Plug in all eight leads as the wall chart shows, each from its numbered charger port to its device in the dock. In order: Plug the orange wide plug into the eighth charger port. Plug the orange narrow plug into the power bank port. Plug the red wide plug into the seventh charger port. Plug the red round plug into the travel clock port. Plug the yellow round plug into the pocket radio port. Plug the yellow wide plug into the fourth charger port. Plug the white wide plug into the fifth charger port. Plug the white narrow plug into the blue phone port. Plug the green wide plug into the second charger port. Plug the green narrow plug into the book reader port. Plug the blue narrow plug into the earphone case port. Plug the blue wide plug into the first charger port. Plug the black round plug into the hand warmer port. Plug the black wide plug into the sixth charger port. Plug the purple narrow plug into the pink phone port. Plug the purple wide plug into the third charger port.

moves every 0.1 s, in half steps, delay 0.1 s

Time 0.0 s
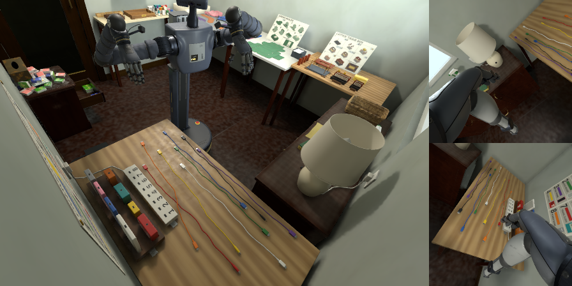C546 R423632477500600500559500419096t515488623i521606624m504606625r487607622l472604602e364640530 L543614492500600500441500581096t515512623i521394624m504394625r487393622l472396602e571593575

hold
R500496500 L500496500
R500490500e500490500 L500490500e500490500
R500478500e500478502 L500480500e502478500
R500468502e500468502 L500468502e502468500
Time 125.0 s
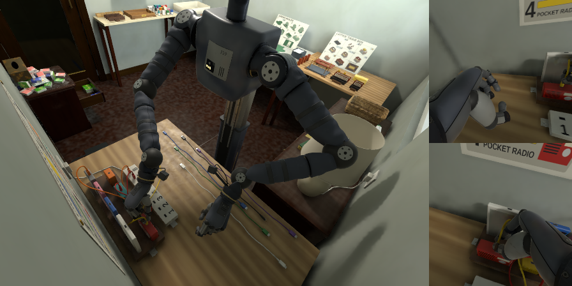C546 R458686327528588462426495433000t515536625i517552626m506545563r489542556l478542551e442624437 L506677320451587496521516596013t517473606i517433608m507456574r490460566l479461560e609608352

R498518502
R498522502
R498524502
R498526504
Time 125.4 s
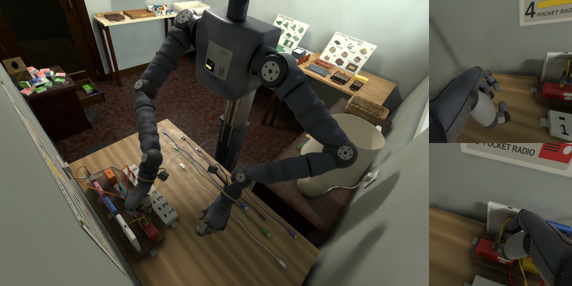C546 R458687327529588462426495433000t516536625i517551626m506545563r489542556l478542551e443624437 L506677321451587496521516596013t517473606i517433608m507456574r490460566l479461560e609607352

R496528504
R496524502
hold
hold
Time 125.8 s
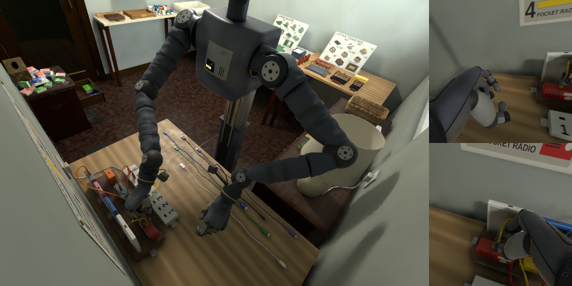C546 R458688327529588462426495433000t517536625i517551626m506545563r489542556l478542551e444625437 L506677321451587496521516596013t517473606i517433608m507456574r490460566l479461560e609608352

hold
hold
R498518504r500501500
R498512502t499508497i501492497m500500501
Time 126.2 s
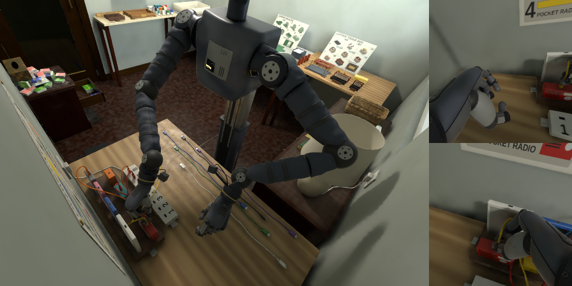C546 R458688327529588462426495433000t517536625i517551626m506545563r489542556l478542551e444625437 L506677321451587496521516596013t517473606i517433608m507456574r490460566l479461560e609608352

R498506500t499497499i500506500m500499505r500500503l501498503
R498502500t498487500i498519501m500499509r501497506l501498506
Rt499484500i499521501m500500507r500498505l501498507
R500498500t499486500i499518499m500500505
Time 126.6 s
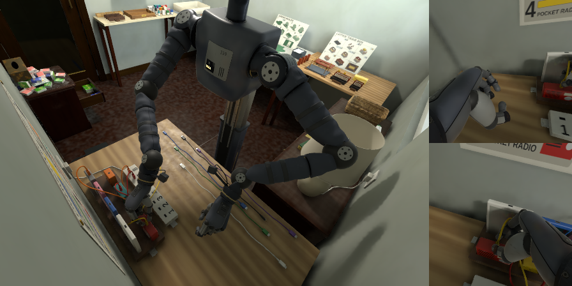C546 R458688327528588463426495433010t515528624i516563626m506544570r490541561l479540556e443625437 L506677320451587496521516596013t517473606i517433608m507456574r490460566l479461560e609608352

Rt500494500i500508499r500500502
Rm500500502r500500502l500500501
R500496500m500500501r500500502
R494482506i499500500r500500502
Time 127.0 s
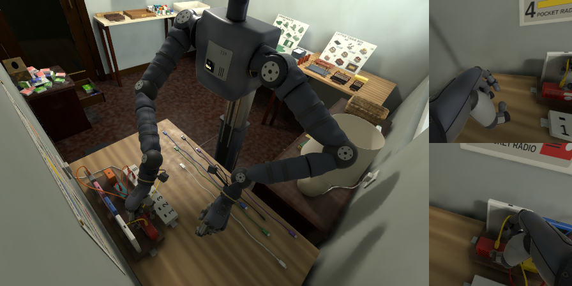C546 R458688327528588463426495433025t515519624i515575625m506544574r490540564l479539559e443625437 L506677320451587496521516596013t517473606i517433608m507456574r490460566l479461560e609607352

R489464517r500500502
R488454529e454486527
R490452539e450484531
R495450546
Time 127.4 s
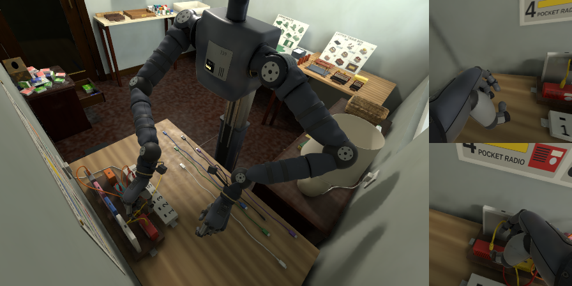C546 R456680331528588462426495433025t515519624i515575625m506544574r490540566l479539559e438623440 L506677320451587496521516596013t517473606i517433608m507456574r490460566l479461560e609607352

R499448550
R501456544
R500470532
R499484516
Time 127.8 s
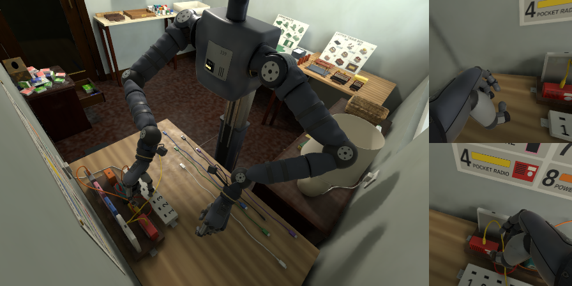C546 R455671341528588462426495433025t515519624i515575625m506544574r490540566l479539559e428621449 L506677320451587496521516596013t517473606i517433608m507456574r490460566l479461560e609607352

hold
hold
hold
hold
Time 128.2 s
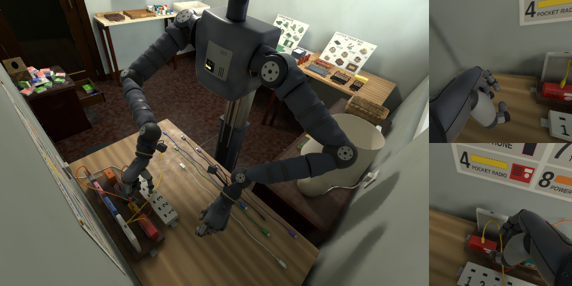C546 R455669342528588463426495433025t515519624i515575625m506544574r490540566l479539559e426621450 L506677320451587496521516596013t517473606i517433608m507456574r490460566l479461560e609607352

R500500502 Lt500502504i499497505
Lt500511513i497486514
Lt501523518i497472516
Lt501531512i499469508
Lt498527503i501481501
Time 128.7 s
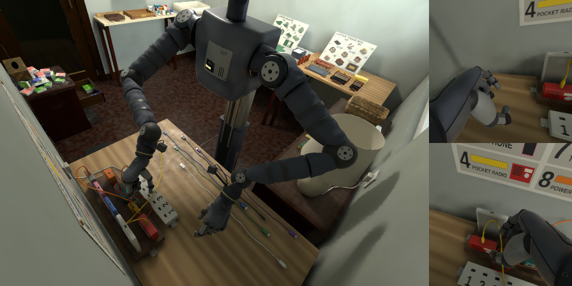C546 R455669342528588463426495433025t515519624i515575625m506544574r490540566l479539559e426621450 L506677320451587496521516596033t518485620i514416623m507456574r490460566l479461560e609607352

Lt497516499i501490499
hold
hold
hold
hold
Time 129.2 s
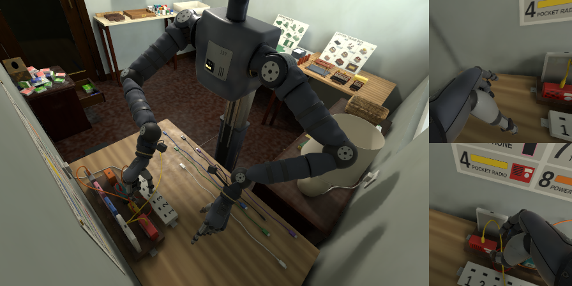C546 R455669342528588463426495433025t515519624i515575625m506544574r490540566l479539559e426621450 L506677320451587496521516596071t515512623i515395624m507456574r490460566l479461560e609607352

Rt500494501i500507501
Rt500484501i500517501
Rt500475500i500526499
Rt500476498i501521498
Rt500485497i501513497
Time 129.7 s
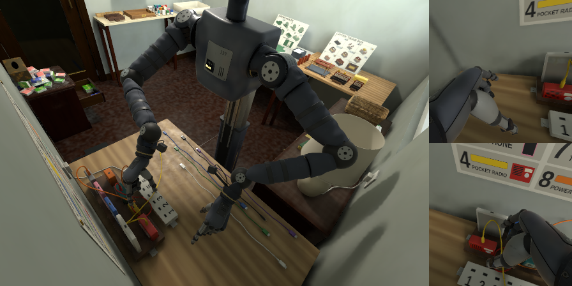C546 R455669342528588463426495433057t515498626i514598626m506544574r490540566l479539559e426621450 L506677320451587496521516596071t515512623i515395624m507456574r490460566l479461560e609607352

Rt500493498
hold
hold
hold
R500506528504504502500t500512501i499492501 L491494517508500499500t500487502i500514502
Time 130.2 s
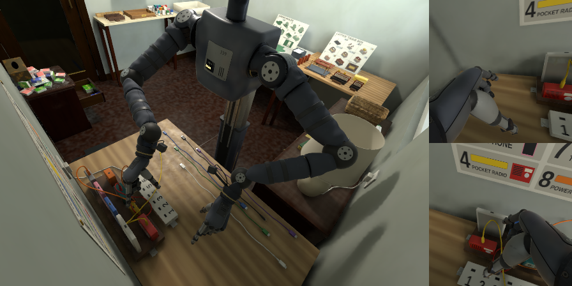C546 R455669342528588463426495433072t515487623i515604624m506544574r490540566l479539559e426621450 L506677320451587496521516596071t515512623i515395624m507456574r490460566l479461560e609607352

R498512560510510503500i499488501e484504529 L482488535516498499500t500484502i500518502
R495516584514514505500t500513500i500488500e479506539 L473480554522496499500t500486501i500515501
R494516597514516507500t500510496e481510545 L468476564526496498500t500491500i500511500
R495520603516518507500t500512489i500491488e485512547 L466476566528496498500t500491499i500511500
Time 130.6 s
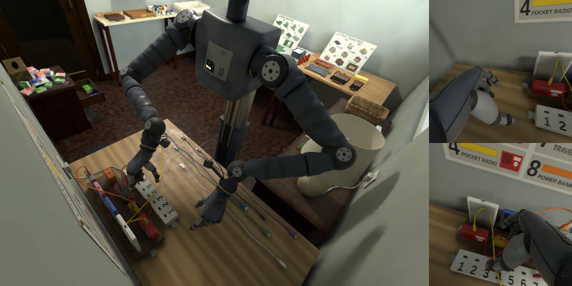C546 R455672355523592467421498439050t515502624i515590625m506544574r490540566l479539559e424622456 L502674329451587506519504598046t515496625i515413626m507456574r490460566l479461560e608608351

R495520601518518507500t501512484i501488482e487512545 L468476566528498498500t500491500i500511500
R496522598518518507500t501509487i501490485e489510543 L468478566528498498500t500490500i500512500
R496522600518518507500t501511493i501491493 L466478566530496498500t500490500i500506500
R495520601518518507500t501510498i501490499 L466476566530496498500t500491500i500506500
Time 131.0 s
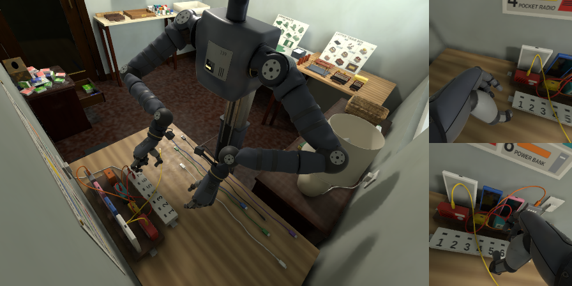C546 R453676377514596476414500450028t516517608i516577608m506544574r490540566l479539559e420625466 L495669343451584522517484597027t515484625i515427626m507456574r490460566l479461560e603611349

R495522603518516507500t501505499i501495500 L466476566528496498500t500501499i500503499
R495522601519516509500i501495500e495508542 L466476566528498498500t500497499i501509498m500500499r500500499l500499499e459522493
R495524601516518507500e497508540 L466476566528498498500t500497500i500502500m500500501r499500500l500499500
R494532597516516507500e501510544 L466478564530496498500r500500501
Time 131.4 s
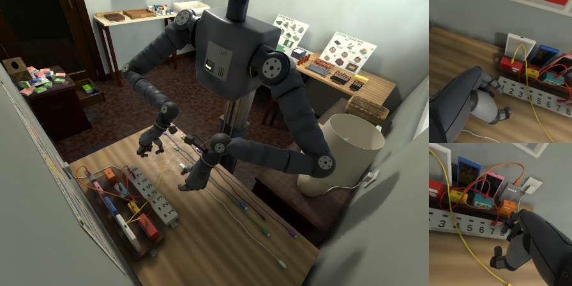C546 R451681399507599486408501461017t517524606i517568608m506544574r490540566l479539559e419627475 L487664358451578539514463592019t515479624i516434624m507456573r490460566l478461559e595616348

R496542592514514505500t500503500e505514548 L466480564530496498500t499496500r500500501
R496554586512512505500t499500500i500499500e507514550 L468478566528496498500t500496499i500503499m500500499r500500499l501500500
R495564580508510503500t500502499i500497499m500500499r500500499l500500499e507512552 L468478566528498498500t500498500i499500500m499500500r500500499
R495568576508508503500t500502500i499500500m500500501r500500501l501500500e509512550 L470480560526498498500l500501500
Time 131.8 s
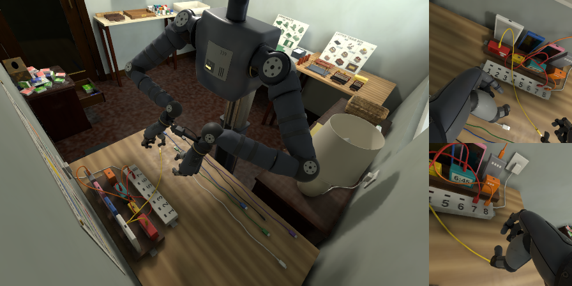C546 R450691418502600495405500470015t517525606i518566608m506544574r490540566l479539559e420630486 L480659373451569553511445583013t515474624i515434625m507457574r490460566l479460560e586623348

R497566570506506502500t500502500i500499500m500499500r500499500e509510544 L473484552524498498500i500498500
R498554556504504502500i500501500m500500501r500500501l500500501 L481486539518498499500i500499500
R498538538504504502500i500501500 L488490527512498499500r500500501
R499520520
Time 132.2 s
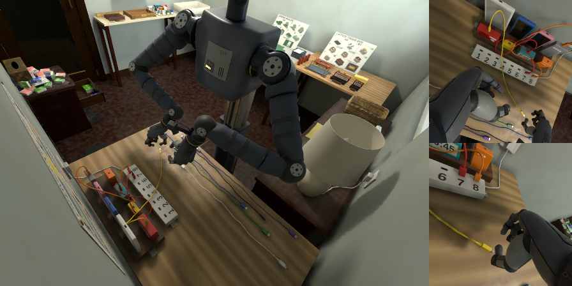C546 R449703432500600499403500474012t517527606i518566608m506543574r490540566l479539560e421632495 L475655383450561562509433573015t515474624i515432625m506456574r490460566l478461560e577628349

R500506506 L498500504
L500500500
hold
R502504500
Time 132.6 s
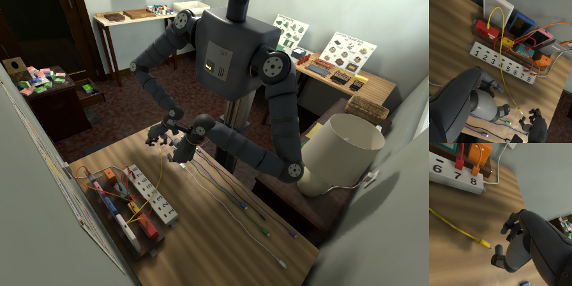C546 R449705434500600500403500475013t517527606i517567608m506543575r490540566l478539560e422632497 L475655384450560563509431572015t515474624i515432625m506456574r490460566l478461560e576628350

R508522497
R516540495
R516542497
R510534497
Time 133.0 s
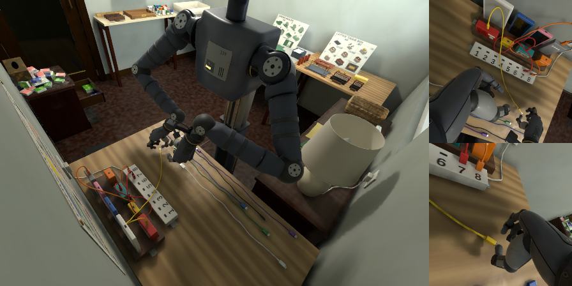C546 R451710433500600500403500475013t517527606i517567608m506543575r490540566l478539560e424635496 L475655384450560563509432572015t515474624i515432625m506456574r490460566l478461560e576628350

R506526500500502500500e507508491
R502522500
R500512500
hold
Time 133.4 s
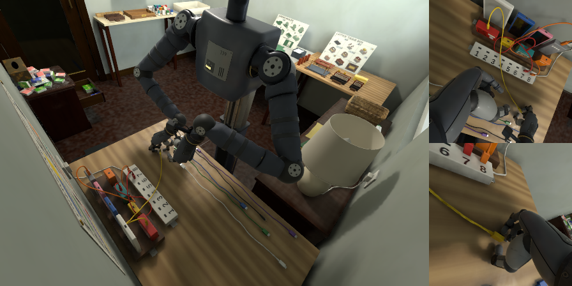C546 R452716433500600500403500476013t517527606i517567608m506543575r490540566l478539560e426637494 L475655384450560563509432572015t515474624i515432625m506456574r490460566l478461560e576628350

hold
Rt501505500i501495500
hold
Ri500495500
Rt500502500i500495500
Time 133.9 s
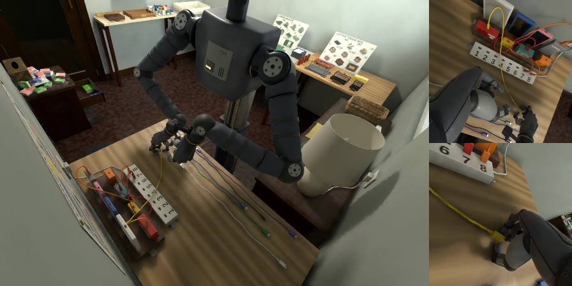C546 R452716433500600500403500476007t518531606i518562608m506543575r490540566l478539560e427637494 L475655384450560563509432572015t515474624i515432625m506456574r490460566l478461560e576628350

Ri500495500
Rt500502500i501495500
Rt500503500i501495500
Rt500504500i501495500
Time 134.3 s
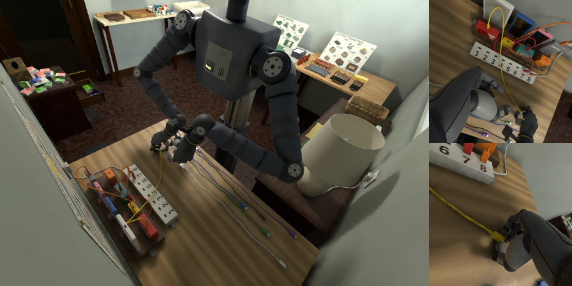C546 R452716433500600500403500476002t518533606i519557608m506543575r490540566l478539560e427637494 L475655384450560563509432572015t515474624i515432625m506456574r490460566l478461560e576628350

Rt500499500i500499500
Rt500504497i500496497m500500498r500500498l500500499
Rt501509494i501492494m500500497r500500497l501500497
Rt501512493i502490493m500500497r500500497
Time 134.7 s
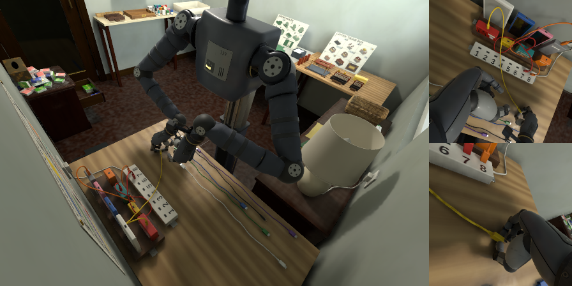C546 R452716433500600500403500476000t517535606i519555607m506544573r490540565l478539559e426637494 L475655384450560563509432572015t515474624i515432625m506456574r490460566l478461560e576628350

Rt501511495m500500497r500500497l501501497
Rt502512494i502488493m500500497r500500497
Rm500500497r500500497l500500498
Rm500500497r500500497l500500498
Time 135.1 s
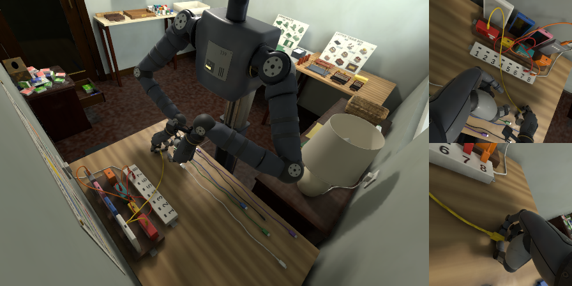C546 R452716433500600500403500476000t517535606i520555608m506544569r490540561l479540556e427637494 L475655384450560563509432572015t515474624i515432625m506456574r490460566l478461560e576628350

R500488498
R502468496498498498500m500500497r500501497l500501498
R503442490493496490500
R505420484487494481500m500500497l500501498e464460524
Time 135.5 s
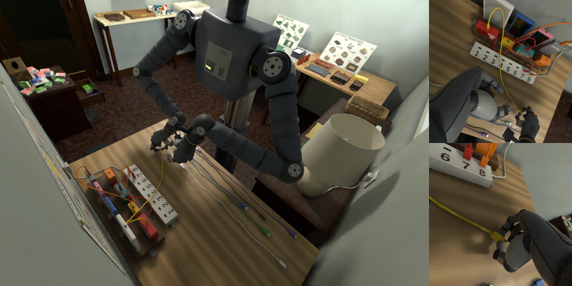C546 R452711432501600499403501475000t517535606i520555608m506544566r490541558l479541553e426636494 L475655384450560563509432572015t515474624i515432625m506456574r490460566l478461560e576628350

R506412474482494473500e460452527
R510420463480492469500t502512494m500501498r500501499l500501498e466456524
R513436455478492467500e473464520
R515454451478492467500e479470515
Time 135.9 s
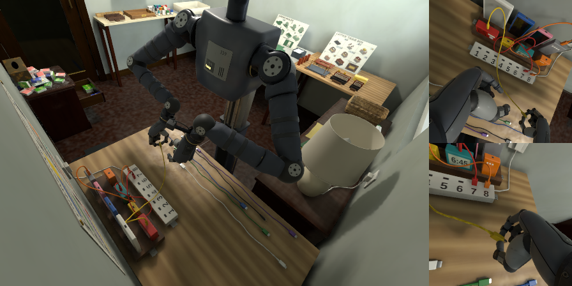C546 R455694425521597487406516469000t517535606i520555608m506544563r490541557l478542551e418628499 L475655384450560563509432572015t515474624i515432625m506456574r490460566l478461560e576628350

R517466449478492467500r499501499e485476511 L502502498498504504500
R517470447478492467500 L508506497497510512500
R517472447478492467500 L512510497497516520500
R518472445476492469500 L516512497496520526500
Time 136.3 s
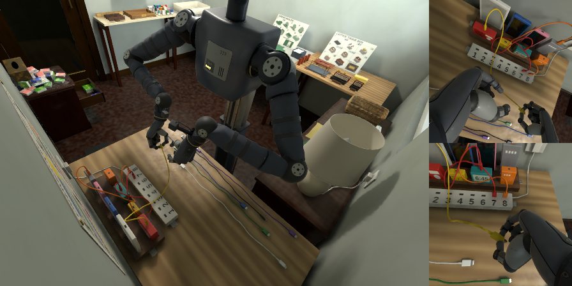C546 R459686414545586474414532460000t517535606i520555608m506545563r490542556l478542550e415623501 L475656384450558564516433573015t515474624i515432625m506456574r490460566l478461560e579628350

R518472445476492469500 L516514495496522528500
R518474445478492467500 L516512495496522530500
R516474445478492467500e493492484 L516512495496522528500
R516476445478492469500 L514514495494522528500
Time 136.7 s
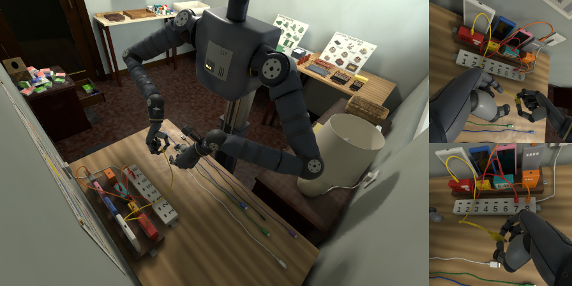C546 R464680402565568465426544449000t517535606i520555608m506545563r490542556l478542550e414621501 L479658383450550571541442570015t515474624i515432625m506456574r490460566l478461560e591624351

R515480453480492473500 L512512497496518524500
R512484465487494479500 L510508497497512518500
R507490480491498489500 L506504498499508512500
R503496492
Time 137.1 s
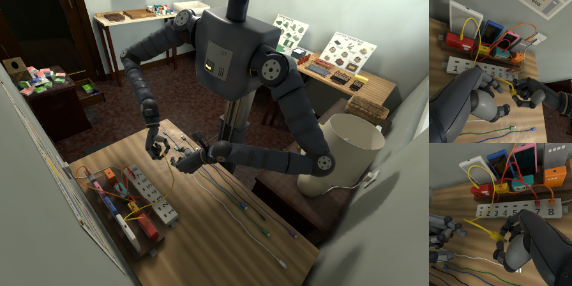C546 R468675392577551462437549440000t517535606i520555608m506545563r490542556l478542550e413620497 L481660383451544575558452566015t515474624i515432625m506456574r490460566l478461560e598619351

hold
hold
hold
L493508514502498500500
L484516529504496500500
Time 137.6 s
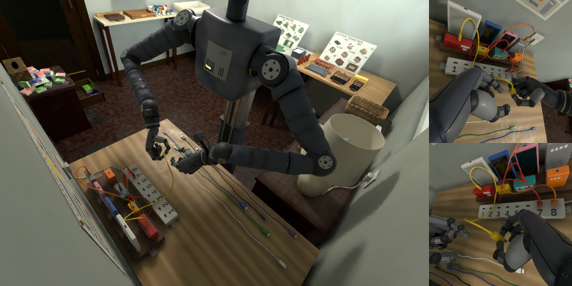C546 R468675392577550461437549439000t517535606i520555608m506545563r490542556l478542550e413621496 L481660383451544576559453566015t515474624i515432625m506456574r490460566l478461560e599618351

L478524529506496498500
L473526518506496498500
L472528500506494498500
L471528486
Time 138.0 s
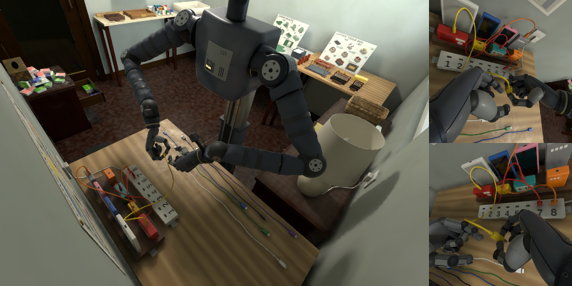C546 R468675392577550461437549439000t517535606i520555608m506545563r490542556l478542550e413621496 L477665388450541576557450565015t515474624i515432625m506456574r490460566l478461560e594626355

L473520486502498500500
L476510494
L482502501
L488498505
